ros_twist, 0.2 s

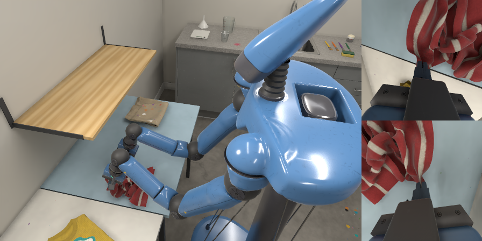R 635 -111 850, 32 0 -95, 95 0 32, 3. L 631 58 849, 33 0 -95, -95 -1 -33, 2. Base. Camera 172 727 1851, 15 -77 -62, -98 -22 2

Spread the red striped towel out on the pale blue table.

right_twist: {linear: {x: -0.091, y: -0.026, z: 0.117}, angular: {x: 0.01, y: -0.57, z: 0.02}}
right_gripper: {position: 0.000}
left_twist: {linear: {x: -0.083, y: 0.014, z: 0.117}, angular: {x: 0.04, y: -0.55, z: 0.00}}
left_gripper: {position: 0.001}
cmd_vel: {linear: {x: 0.000, y: 0.000}, angular: {z: 0.00}}
